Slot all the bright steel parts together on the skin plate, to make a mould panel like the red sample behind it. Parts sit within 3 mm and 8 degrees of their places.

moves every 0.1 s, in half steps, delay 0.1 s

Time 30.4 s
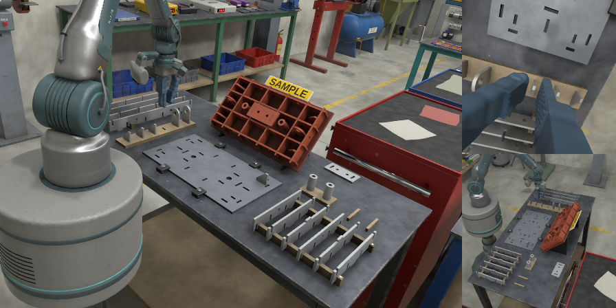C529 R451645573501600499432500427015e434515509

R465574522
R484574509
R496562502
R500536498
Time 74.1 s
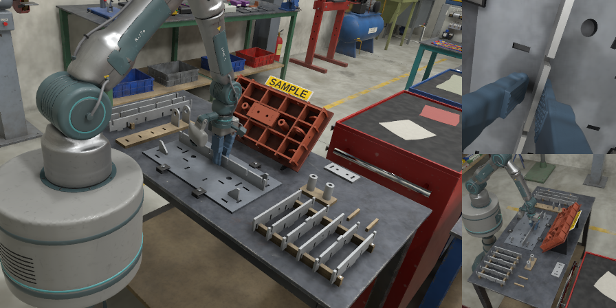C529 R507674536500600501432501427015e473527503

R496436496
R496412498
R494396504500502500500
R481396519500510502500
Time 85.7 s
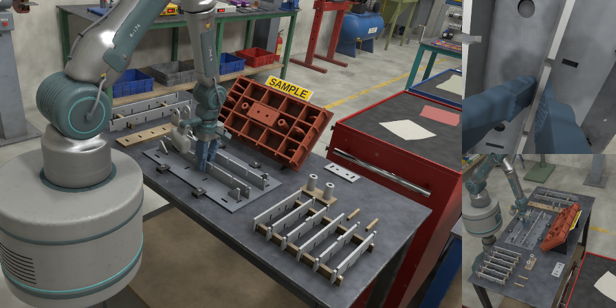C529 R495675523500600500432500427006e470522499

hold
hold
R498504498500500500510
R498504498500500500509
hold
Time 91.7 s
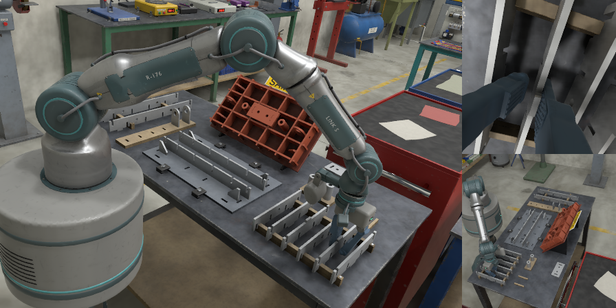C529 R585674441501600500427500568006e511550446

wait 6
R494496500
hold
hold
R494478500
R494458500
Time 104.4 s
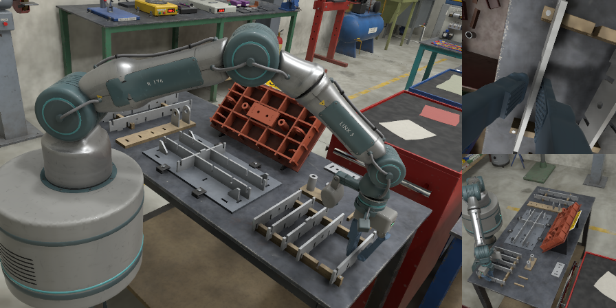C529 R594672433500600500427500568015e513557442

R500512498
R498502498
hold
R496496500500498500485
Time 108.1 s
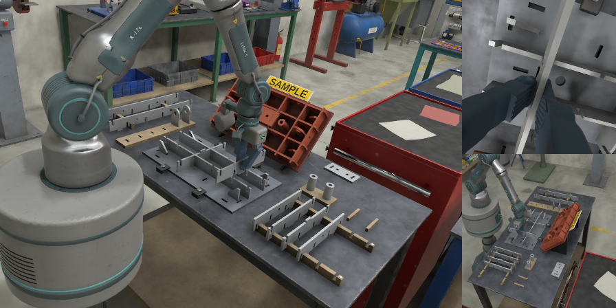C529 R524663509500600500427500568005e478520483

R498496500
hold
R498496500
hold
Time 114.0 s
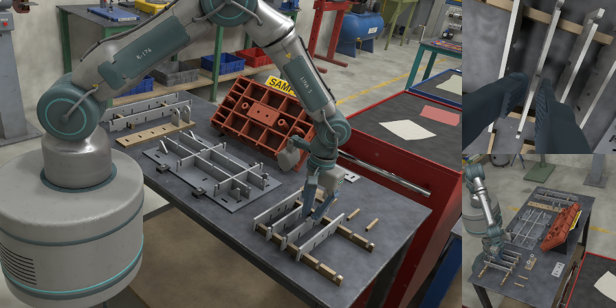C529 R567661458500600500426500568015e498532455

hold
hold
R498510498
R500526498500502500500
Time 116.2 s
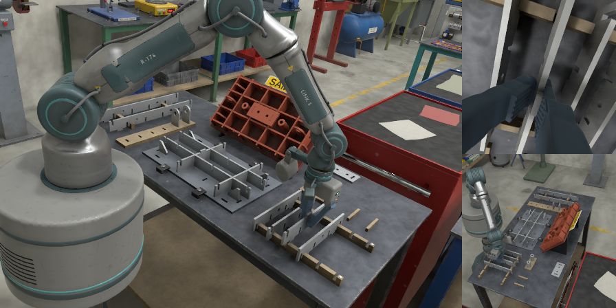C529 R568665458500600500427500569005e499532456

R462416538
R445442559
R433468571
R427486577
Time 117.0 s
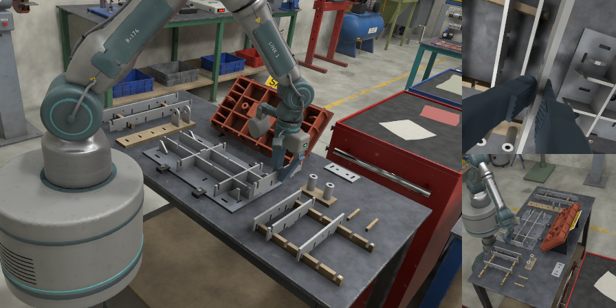C529 R544650485500600499427501569005e479516469

R425496577
R426494579
R426494579
R426494579
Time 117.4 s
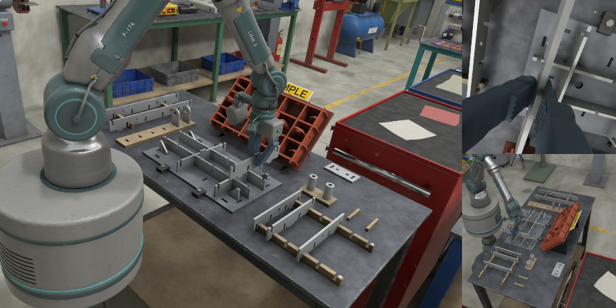C529 R528650501500600499427501569005e471513477

R425498577
R429506575
R435518569
R452538550
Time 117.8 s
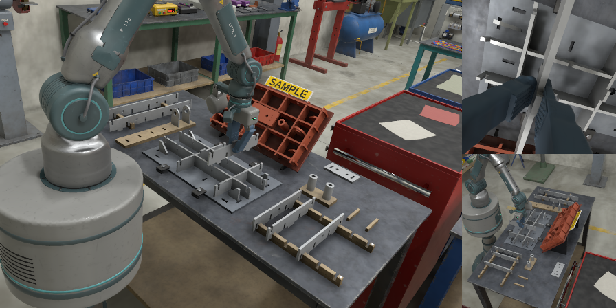C529 R514652518500600499427501569005e465513485

R471550529
R487546513
R494530502
R498510498
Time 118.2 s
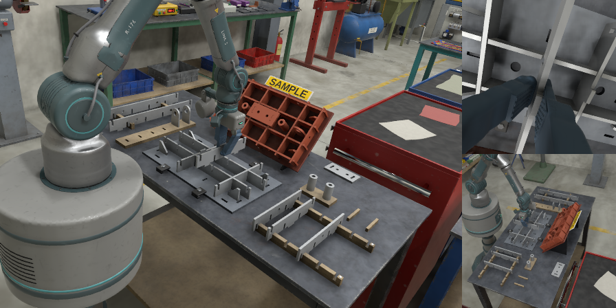C529 R508662524500600500427500569005e469518492

R498500498
hold
hold
hold
R498496500
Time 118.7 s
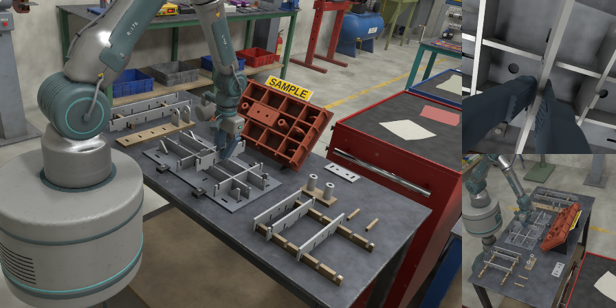C529 R508663523500600500427500569005e469518492

R500500502
R500502502
R498500500
R498500498500498498500
R496502498
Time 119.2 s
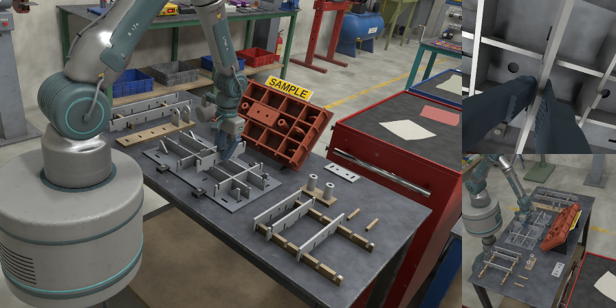C529 R509664524500600500427500569005e470519493

R496506498500500500500
R498510500
R498512500
R498512500
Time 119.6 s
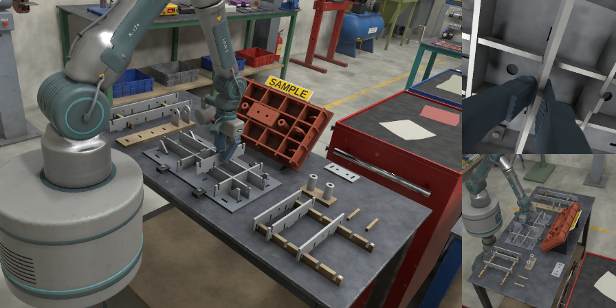C529 R509667524500600500427500568005e472521494

R498512498
R498512498
R498512498
R498512500
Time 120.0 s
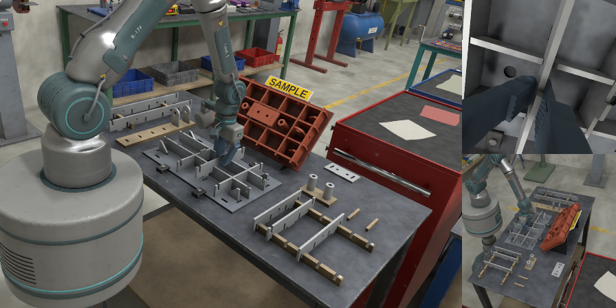C529 R509670524500600500427500568005e474523496

R498512500
R498510500
R498510500
R498510500
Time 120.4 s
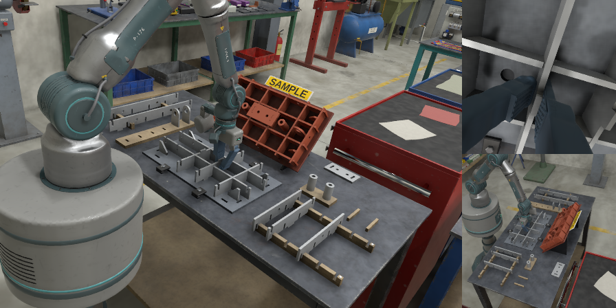C529 R509674524500600500427500568005e476525497

R498506500
hold
hold
R498504500502500500510
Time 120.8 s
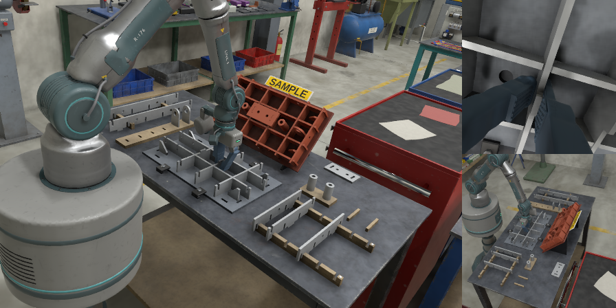C529 R509675524500600500427500568005e476525497

R498504500502500500509
hold
hold
R496498496
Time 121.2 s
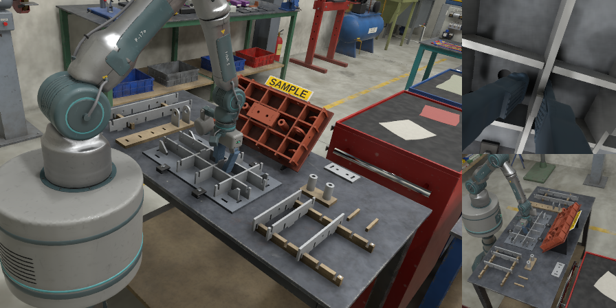C529 R509676524500600500427500568015e476526498

hold
hold
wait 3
R496490502
R494480504
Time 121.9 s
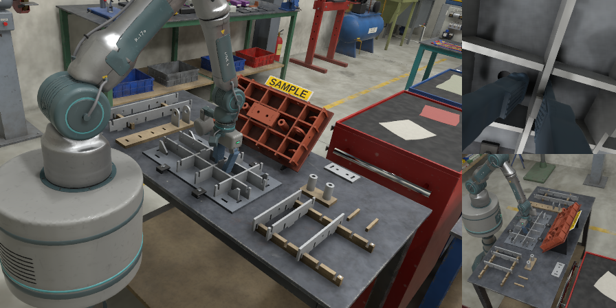C529 R509675524500600501427500568015e476525497

R494460502
R496438500
R498412500
R502398496
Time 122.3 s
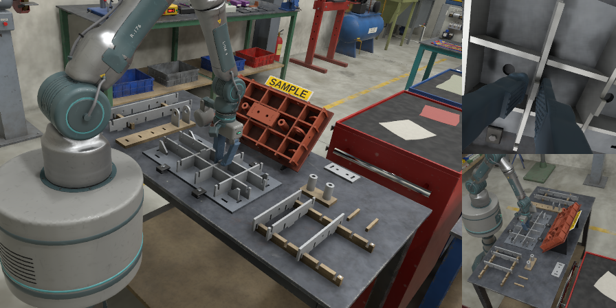C529 R508663524500600501427500568015e469518492

R513396481
R528406465498500500500
R549436442
R565466425
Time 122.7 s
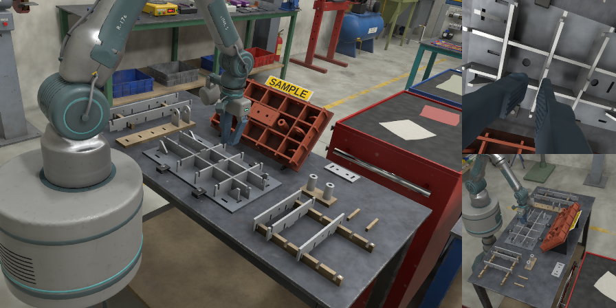C529 R514644517501600501427500568015e462509481

R572488417
R572494415
R570498413
R572500413
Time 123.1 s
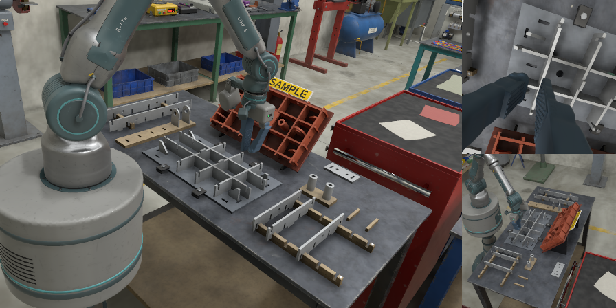C529 R529643500500600501427499568015e468511473

R572500413
R572500413
R572500413
R570504415
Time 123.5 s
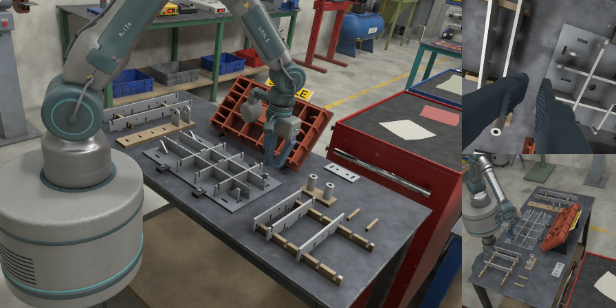C529 R545643482500600501427499568015e477514466

R564520421
R557538429
R540560450
R523574469
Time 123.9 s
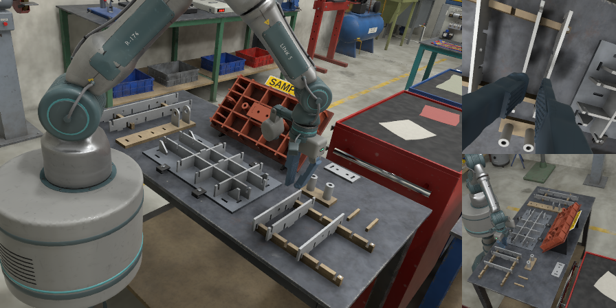C529 R557650468499600501427499568015e488522460

R507572486
R502560494
R498534498
hold
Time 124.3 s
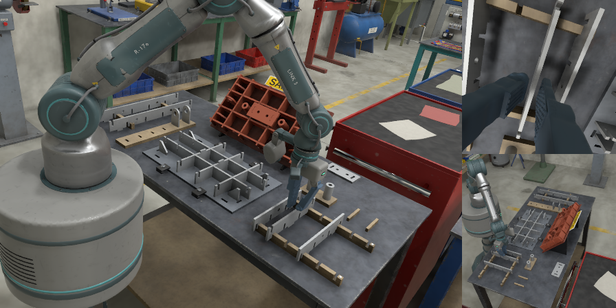C529 R559663466500600500427500568015e495528460

R496498500
hold
hold
hold
R498508500
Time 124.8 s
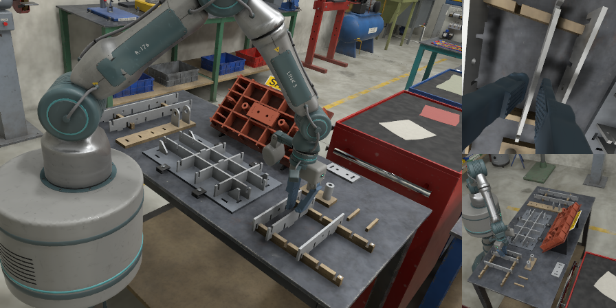C529 R558663466500600500427500568015e495528460

R498520500
R498534498
R500540498
R500536498
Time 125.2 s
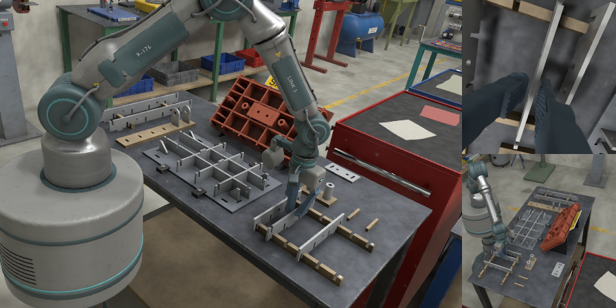C529 R559669466500600500427500568015e498532460

R500526498
R498512498
hold
hold
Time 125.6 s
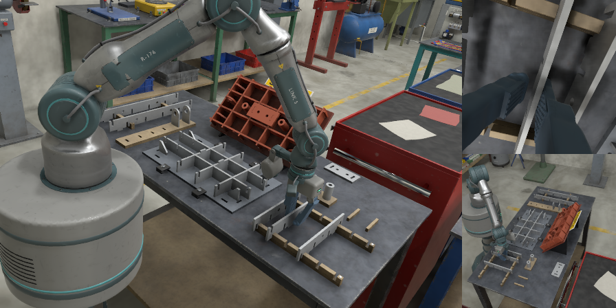C529 R559674466500600500427500568015e500535460

R498498500500500500485
hold
hold
hold
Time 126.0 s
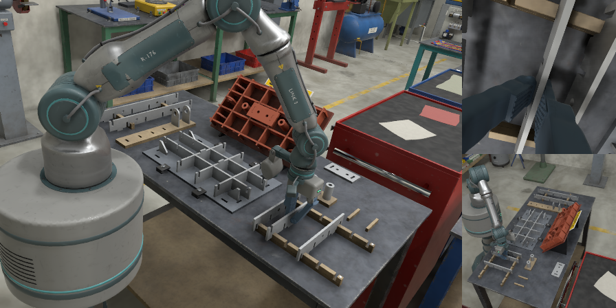C529 R559674466500600500427500568005e500535460

hold
hold
R496480498
R498460498
R498430500
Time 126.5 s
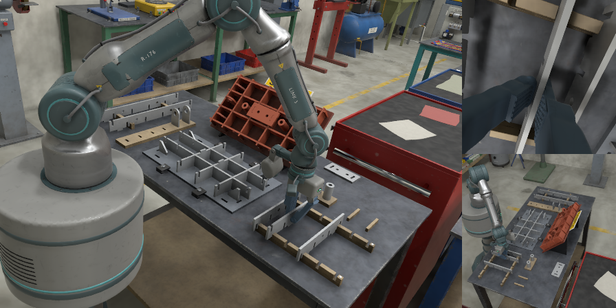C529 R559671466500600500427500568005e499533460

R494412504
R475412523
R454428544
R437456563
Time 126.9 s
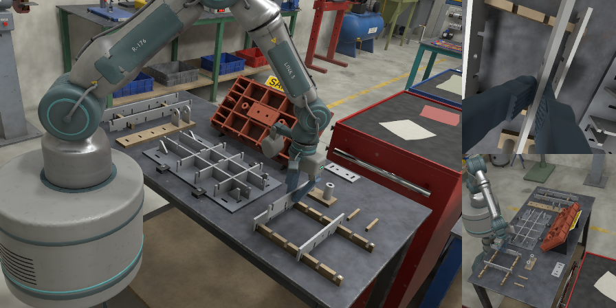C529 R554655471500600500427500568005e488522462

R427480575
R424494580
R422496580
R421496578
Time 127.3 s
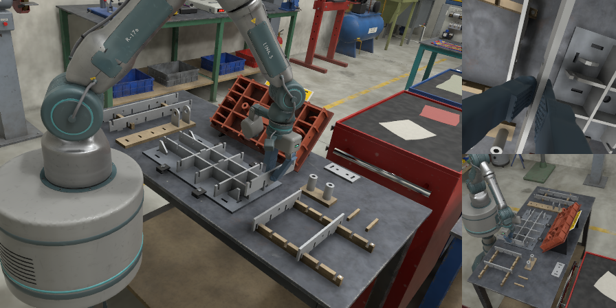C529 R539653487500600499427501568005e479517470

R421496578
R422494580
R422496580
R422496580
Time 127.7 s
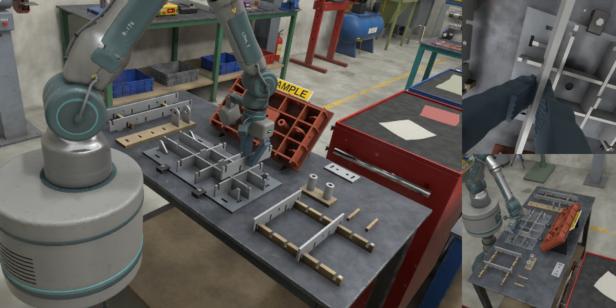C529 R523653504500600499427501568005e471513478

R422496580
R422496580
R422494580
R422496582
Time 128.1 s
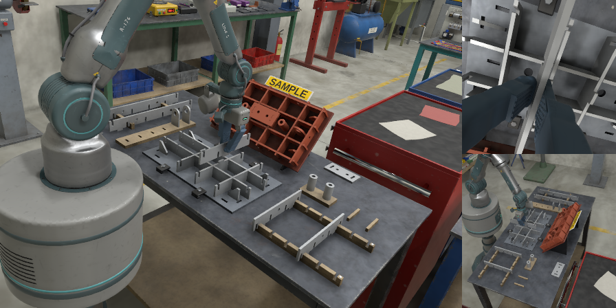C529 R507653521500600499427501568005e463512486

R422496582
R422496580
R422496580
R422498580
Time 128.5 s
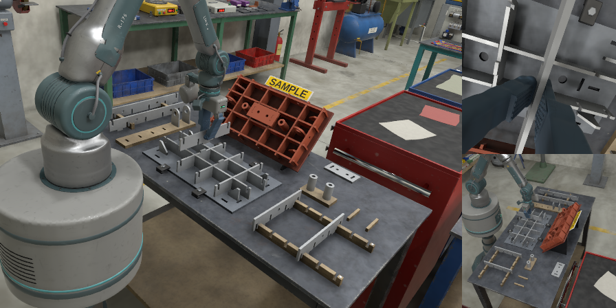C529 R490653538500600499427501568005e455512495

R425504577
R443524561
R464544540
R483544517
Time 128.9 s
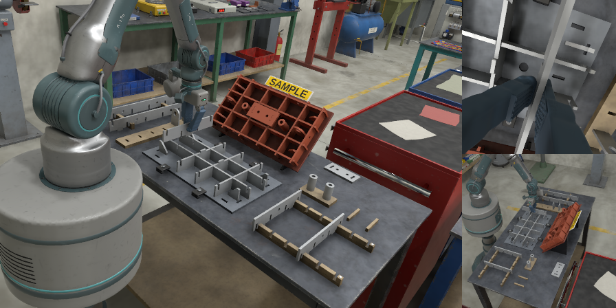C529 R478658551500600499427501568005e451516505

R494530504
R498512498
hold
R500496498
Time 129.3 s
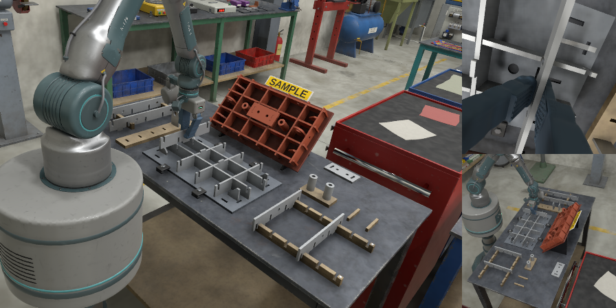C529 R477663552500600500427500568005e452518507

hold
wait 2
R500498500
R502502502
R502502502
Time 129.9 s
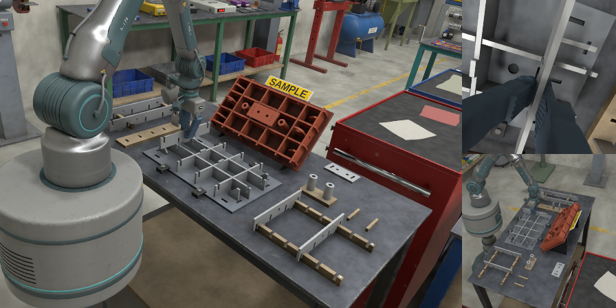C529 R478664552500600500427500568005e452519508

R500500500
R498500498
R498504498
R500506498
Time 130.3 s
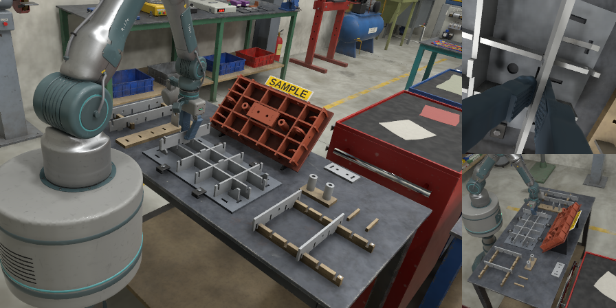C529 R478665552500600500427500568005e453520509

R500508500
R500512498
R498514498
R498514498
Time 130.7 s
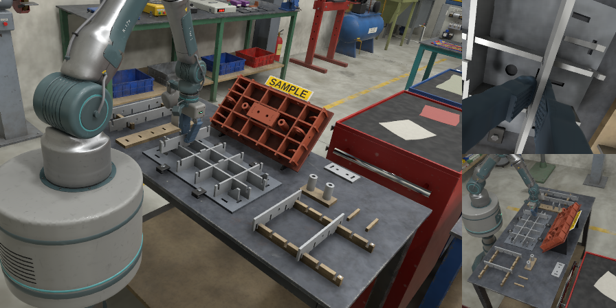C529 R478668552500600500427500568005e454522511

R498512498
R500512498
R500512498
R500512498
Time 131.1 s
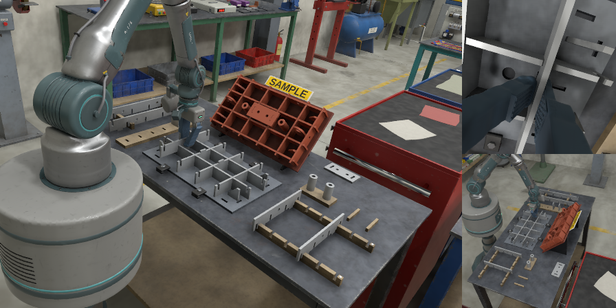C529 R478672552500600500427500568005e455524513

R498510500
R498510500
R500510498
R500506498
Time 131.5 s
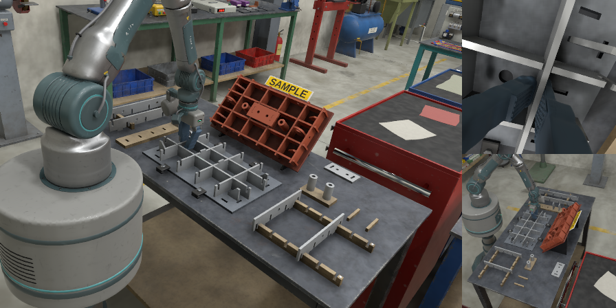C529 R478675553500600500427500568005e456526515

hold
hold
R500504498500500500510
R500504498500500500509
hold
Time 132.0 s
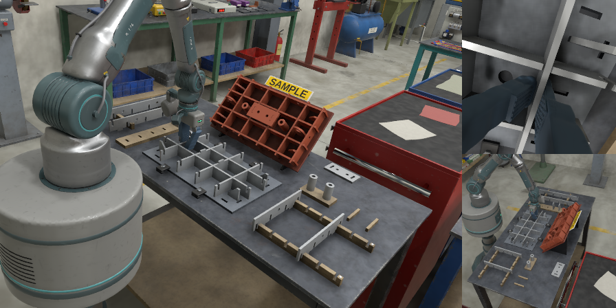C529 R478675553500600500427500568013e457526515

hold
hold
hold
hold
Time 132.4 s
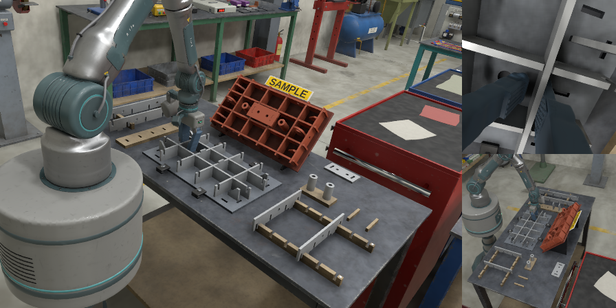C529 R478676553500600500427500568015e457527515

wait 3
R496490500
R494480502
R494460502
R496440500
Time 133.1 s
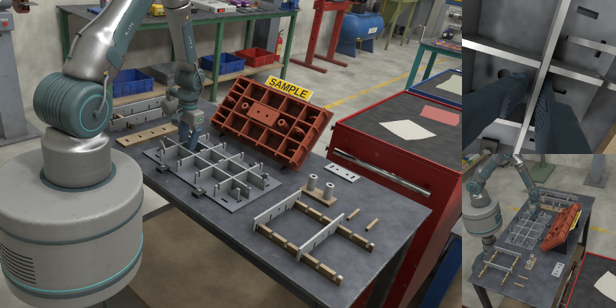C529 R477672553500600500427500568015e455524513

R498416502
R496402504
R483404523
R466418544500500500500
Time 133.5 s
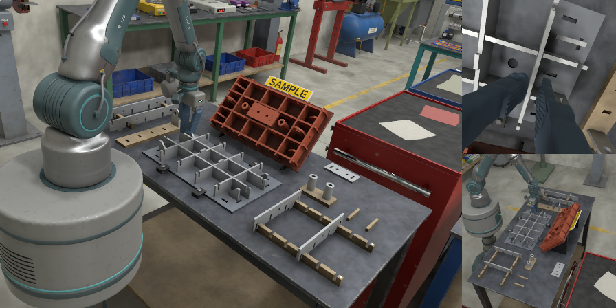C529 R476653555500600500427500568015e448514503

R449446566
R440472579
R436492585
R434498585
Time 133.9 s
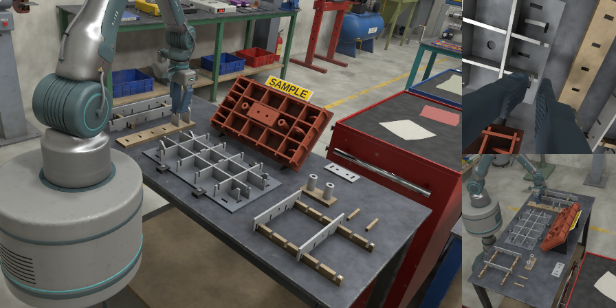C529 R464646571500600500427500568015e441515507

R434498585
R434498585
R434500585
R436500585
